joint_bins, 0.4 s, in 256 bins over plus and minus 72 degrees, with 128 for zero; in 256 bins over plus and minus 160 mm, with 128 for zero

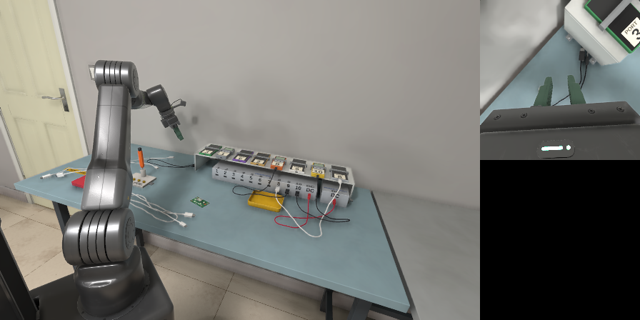R joints -64 50 51 -23 73 77, 485 540 139, 39 -6 -92, -14 -99 1, 26. Torso joints 339. Base. Camera 44 -508 505, 57 72 -40, 80 -60 5

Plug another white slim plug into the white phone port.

120 147 108 127 136 146 60 128 128 128 128
